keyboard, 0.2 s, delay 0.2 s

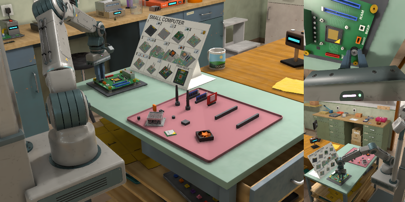R -270 579 1584, 0 100 0, -57 0 -82, 18. Base. Camera 626, -2 41 91, 100 6 0

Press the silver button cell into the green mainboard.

> d1 f3 x3
